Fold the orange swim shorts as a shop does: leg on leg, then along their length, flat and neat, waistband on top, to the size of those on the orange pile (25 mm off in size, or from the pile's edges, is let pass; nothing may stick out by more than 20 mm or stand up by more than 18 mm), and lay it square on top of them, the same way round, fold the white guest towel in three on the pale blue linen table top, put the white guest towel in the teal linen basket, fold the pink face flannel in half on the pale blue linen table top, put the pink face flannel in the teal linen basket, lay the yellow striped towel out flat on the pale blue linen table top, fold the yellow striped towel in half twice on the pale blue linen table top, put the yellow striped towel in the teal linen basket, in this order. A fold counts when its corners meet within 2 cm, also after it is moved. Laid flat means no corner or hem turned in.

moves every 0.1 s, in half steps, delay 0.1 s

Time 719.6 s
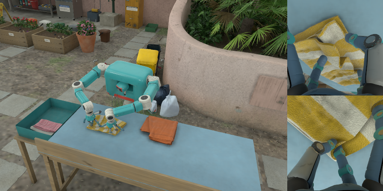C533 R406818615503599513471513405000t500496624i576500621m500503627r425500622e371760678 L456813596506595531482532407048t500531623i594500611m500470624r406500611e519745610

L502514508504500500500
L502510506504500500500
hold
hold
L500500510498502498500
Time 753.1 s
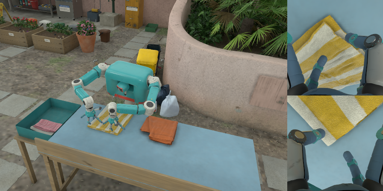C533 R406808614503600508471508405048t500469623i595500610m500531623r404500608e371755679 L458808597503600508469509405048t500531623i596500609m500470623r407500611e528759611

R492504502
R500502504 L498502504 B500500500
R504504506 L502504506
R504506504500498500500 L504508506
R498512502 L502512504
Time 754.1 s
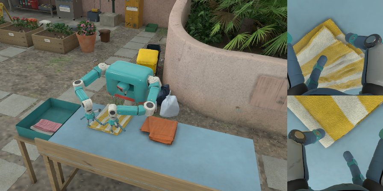C533 R405813612504599510470510405048t500469623i597500608m500531623r404500608e373757678 L459813597503599510469510406048t500531623i596500609m500470623r404500608e527761612

R502520504500498498500 L500520506502500498500
R504520506502498498500 L500520504
R506520506 L500522506
R506520508 L500520506
R508516510 L500516506
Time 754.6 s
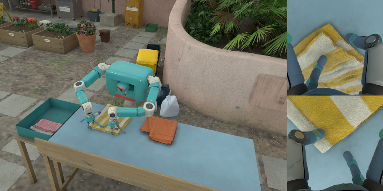C533 R405819611504599511470512405048t500469623i597500608m500531623r404500608e375760678 L459819597504599511469512406048t500531623i596500609m500470623r404500608e527764613

R508514510 L500514504
R508512508 L500512504
R506508508 L500510506
hold
hold
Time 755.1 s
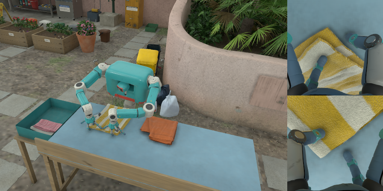C533 R405822611504599511470512405048t500469623i597500608m500530623r404500608e375762678 L459822597504599511469511406048t500531623i596500609m500469623r404500608e527766613

Rt500501500 Lt500499500m500501500
R506504512t500505500m500496501 L500504508t500495500m500505500
R507504516 L502506510
R509504518t500505500 L502506512502500500500t500495500m500505500
R509504518502498500500t500505500m500496500 L502504512504500498500t500496500m500505500
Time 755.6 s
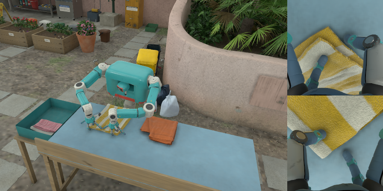C533 R405822612504599511470511405043t500472623i597500608m500528623r404500608e375762678 L459822597504599510469511406042t500528623i596500609m500472623r404500608e527766613

R509504516504498498500t500505500m500495500 L502504512504500498500t500496500m500505500
R509504516506498498500t500505500 L502504512504500498500t500496500m500505500
R509504518506496498500t500505500m500496500 L502504512506500498500t500496500m500505500
R511502518506496496500t500505500m500496501 L502504512508500498500t500496500m500505500
R511502518508496496500t500505500 L502504514508500498500t500496500m500505500
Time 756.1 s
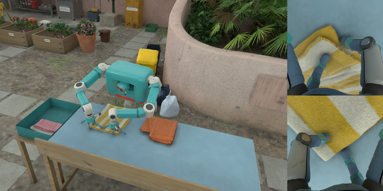C533 R405823614505599514470515406029t500480623i597500608m500522622r404500608e375763678 L459822599505599514469515406030t500522623i596500609m500478623r404500608e527766613

R511502516508496496500t500505500m500496500 L502504514508500496500t500496501m500505500
R513502518510496496500t500505500m500496500 L502504512510500496500t500496501m500505500
R515500520512494496500t500505500m500496500 L502502512514500496500t500496501m500505500
R519498519514494494500t500505500m500496501 L502502514516500495500t500496500m500505500
R519496519514492494500t500506500m500496501 L502500512514500496500t500495500m500505500
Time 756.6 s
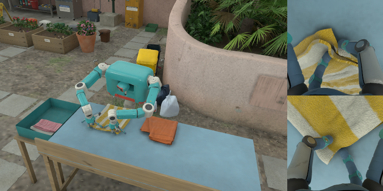C533 R406822615507597522471524407017t500486623i597500608m500517623r404500608e378763677 L460822600508597522470524408017t500515623i596500609m500485623r404500608e525767614

R519496517508492496500t500506499m500496500 L502500510510500496500t500495500m500506500
Rt500506499m500495500 Lt500495500m500506499
R518496515500492498500t500506500m500495500 Lt500494500m500507499
Rm500495500 Lt500493499m500508498
Rt500501499m500493499 Lt500496499m500507499
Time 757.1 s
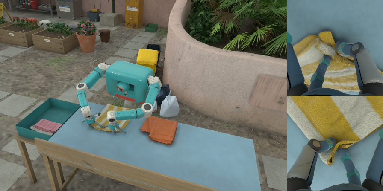C533 R406822616510595530471531410007t500492624i597500608m500512624r404500608e381763675 L460822601510595529470531410008t500510624i596500609m500488625r404500608e523767614

Rt500505498m500495498 Lt500488493i499500501m500518490r502500502
Rt500514492i498500501m500483490r503500502 Lt500479486i497500503m500530479r504500504
Rt500523485i496500504m500473480r504500504 Lt500473480i494500505m500537469r505500504
Rt500527480i495500504m500466472r505500504 Lt500474481i493500505r505500504
Ri495500504r505500504 Li494500504r505500504
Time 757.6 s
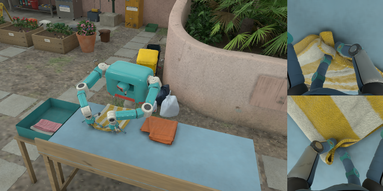C533 R406822617510595530471532410003t500495624i594500610m500511624r406500610e381763675 L460822602510595530470531410004t500508624i593500611m500490625r407500611e523767614

Rt500525481i495500504r505500504 Li495500504r505500504
R518492513i495500504r505500504 L500498506i494500504r506500504
R516486511496494498500i494500504r506500504 L500492506498500500500r506500504
R514480512i494500504r506500504 L500484506
R514476514494494500500i494500503r506500504 L502480506496500502500i496500502r505500503
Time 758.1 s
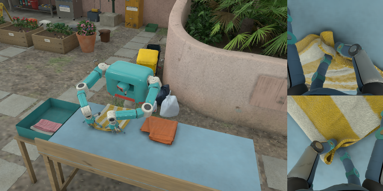C533 R406821616510595530471531410002t500495624i587500616m500511624r413500616e380762675 L460821602510595529470531410003t500507624i584500618m500491625r415500617e523767614

R514474516i495500503r506500503 L502478506i496500502
R514474516494494500500i495500503 L500478508496500500500i496500502m500535471
R512476516494496500500i495500503 L500478508496502500500i496500502r502500501
R509476516i497500501r504500502 L502478508496502502500
R509478518496498500500 L504478510496500502500i497500501
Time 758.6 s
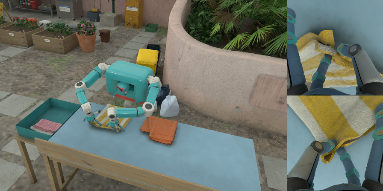C533 R406815617509596526470527409002t500495624i579500621m500511624r421500620e377760676 L460816602509596526470528409003t500507624i578500621m500491625r420500620e525764613

R509478520494498500500i499500500 L504478512496500500500r501500500
R505478520494500502500i498500501e520486485 L504478514496502500500
R503480518e522484485 L504480514496502502500r502500501
R503484516498500500500 L504486512r503500501
R503490516498500500500 L502490512498500500500
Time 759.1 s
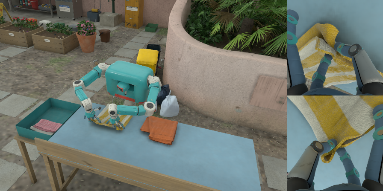C533 R406810619508597522468524408002t500495624i576500622m500511624r424500622e372757679 L461810604508597522468524408003t500508624i575500622m500491624r421500621e528762612

R500494512
L500498506
L502500504
hold
hold
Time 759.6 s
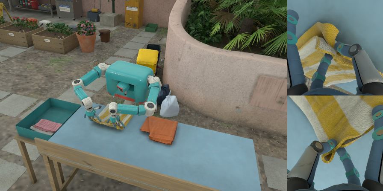C533 R407808620508597522468523408002t500495624i576500622m500511624r424500622e371756679 L462808604507597521468523408003t500508624i575500622m500491624r424500621e528762612

R500494508498500500500 L502496508498500500500
R502488512496500500500 L504490510496500500500
R503482516494500502500 L506482514494500502500
R505478520492500502500 L507480516494500502500
R507476520492502502500 L509480518494500502500
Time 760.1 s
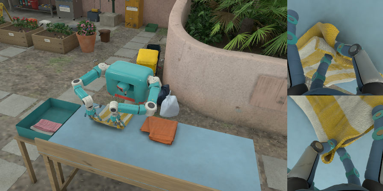C533 R407806622507598519468521407002t500496624i576500622m500511624r424500622e369755680 L463806605507598519468520407003t500508624i575500622m500491624r424500621e530761611

R507480522494502502500 L509480520492500502500e506486496
R507482522494500502500 L509482520492500502500e510484496
R509482524492500504500 L509482522492500502500e510484496
R509484524490500504500 L511484522492500502500e512482496
R509486526490500502500 L511486524492500502500e514486498
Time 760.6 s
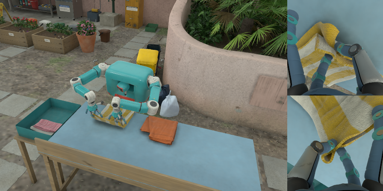C533 R410800626505599512468513406002t500496623i576500622m500511624r424500622e365753683 L465801609504599512468513406003t500508624i575500622m500491624r424500621e534756610

R511488528492500502500t500524482 L513486524492500502500
R511490530492502502500 L513488526492500502500
R509494526492502502500 L511492522492500502500
R505496520494500502500 L507494518494500500500
R502498512 L504498512
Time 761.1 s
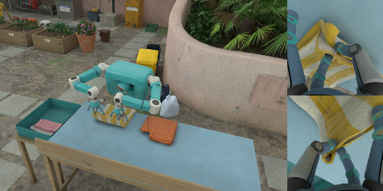C533 R413797632502600504467505406002t500496623i576500622m500511624r424500622e362752686 L468798614501600505468505406003t500508624i575500622m500491624r424500621e538753609

hold
hold
hold
hold
B496500500
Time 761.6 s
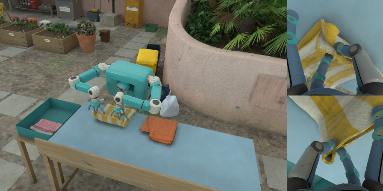C533 R414797633502600503467504406002t500496623i576500622m500511624r424500622e362752686 L468797615501600503468504405003t500508624i575500622m500491624r424500621e538753609

B484500500
B469500500
B457500500
Lr501500501 B450500500
B448500500
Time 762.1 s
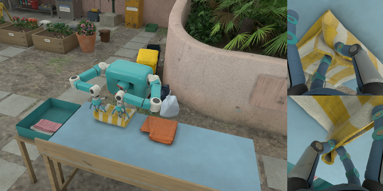C533 R417797643502600504467504406002t500496623i576500622m500511624r424500622e367752697 L472798625502600504467504406003t500508624i575500622m500491624r424500621e545753621

L496502504 B453500500
R502500506 B464500500
L502502504500500500500 B478500500
L478502511
hold
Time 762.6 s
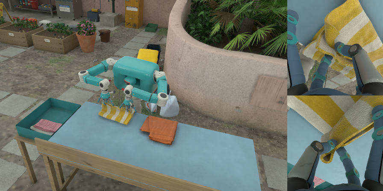C533 R429795664501600503468503405002t500496623i576500622m500511624r424500622e374752717 L484797646500600503468503405003t500508624i575500622m500491624r424500622e553753639

hold
hold
R488510488
hold
hold
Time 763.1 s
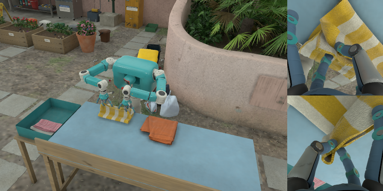C533 R426797662502600504467505406002t500496623i576500622m500511624r424500622e377753715 L481798645501600504467505406003t500508624i575500622m500491624r424500622e552754640

hold
L498504496
R498504500
R500500504 L500500504 B500500500
L500498508
